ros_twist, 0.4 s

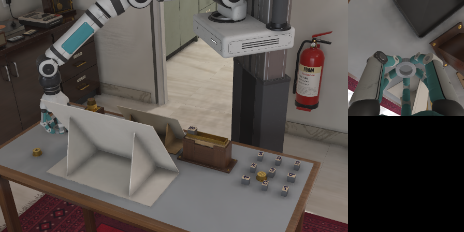R 757 45 70, -1 -1 -100, -67 74 0, 41, tips 0 -29 146, 27 -8 146, 17 23 146, -16 24 145, -27 -8 146. Base. Camera 738 1524 880, -25 -84 -48, -95 30 -3

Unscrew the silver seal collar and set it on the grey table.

twist: {linear: {x: 0.010, y: 0.002, z: -0.109}, angular: {x: 0.01, y: 0.00, z: -0.20}}
gripper: {position: 0.027}
thumb: {thumb_x: 0.000, thumb_y: -0.020, thumb_z: 0.009}
index: {index_x: 0.029, index_y: -0.007, index_z: 0.016}
middle: {middle_x: 0.016, middle_y: 0.023, middle_z: 0.017}
ring: {ring_x: -0.016, ring_y: 0.020, ring_z: 0.014}
little: {little_x: -0.027, little_y: -0.007, little_z: 0.016}
cmd_vel: {linear: {x: 0.000, y: 0.000}, angular: {z: 0.000}}
